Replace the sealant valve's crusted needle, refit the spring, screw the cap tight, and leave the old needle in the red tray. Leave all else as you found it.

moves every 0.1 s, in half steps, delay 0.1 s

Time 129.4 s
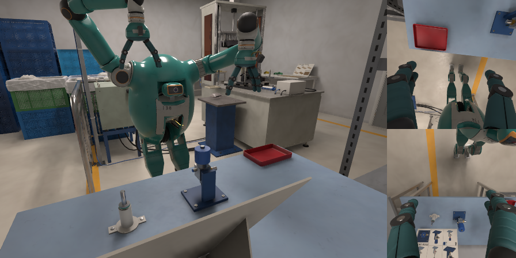C519 R448507464501600500587499549126t500425646i512574647m488574647e377453491 L549532455500600500413500450126t500575645i512426647m488426647e568493524

B502498500
B506494499
B511489499
B516484499
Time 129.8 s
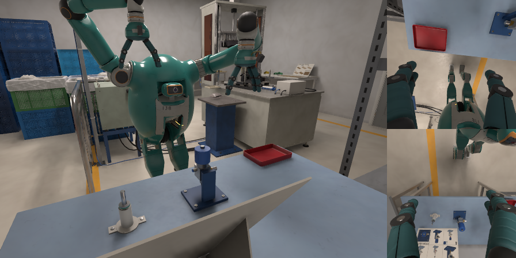C519 R447507463501600499587500549126t500425646i512574647m488574647e377453490 L549532453500600499413500451126t500575645i512426647m488426647e568493523

B520479498
B524475498
B527472497
B530469497
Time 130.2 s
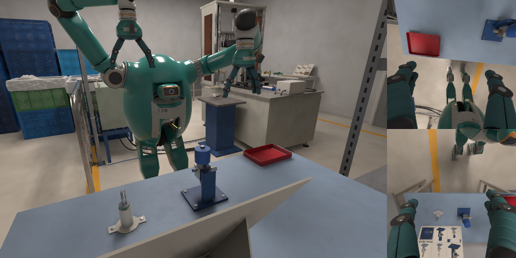C519 R443507450501600499588500548126t500425646i512574647m488574647e373453479 L544532439500600499413500451126t500575645i512426647m488426647e564493511

B533466497
B534465497
B535464497
B536463497
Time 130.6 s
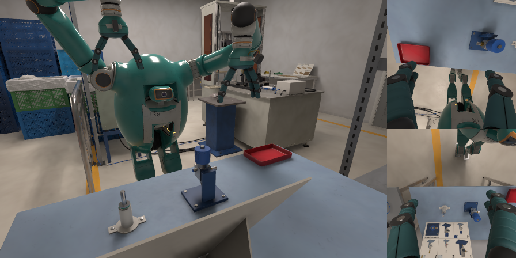C519 R435507430501600499588499547126t500425646i512574647m488574647e366453460 L537532418500600499412500452126t500575645i512426647m488426647e558493490

B535464497
B534465497
B532467497
B530469497
